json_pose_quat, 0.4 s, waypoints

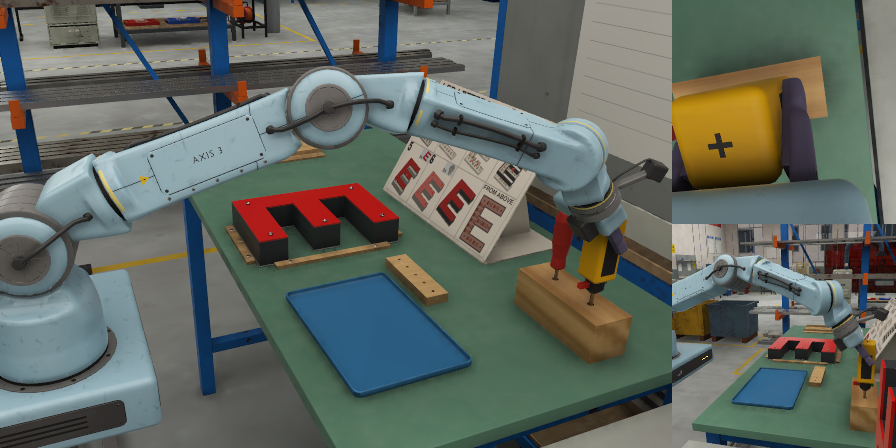R 848 -188 185, 60 0 -80, 0 -100 0, 41. Base. Camera 127 -834 622, 35 84 -42, 92 -38 1
{"arm": {"position": [0.848, -0.188, 0.185], "rotation": [0.001, 0.948, -0.001, 0.318], "gripper": 0.041}, "base": [0.000, 0.000, 0.000]}

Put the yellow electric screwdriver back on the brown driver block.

{"arm": {"position": [0.848, -0.188, 0.184], "rotation": [0.002, 0.948, -0.001, 0.319], "gripper": 0.057}}
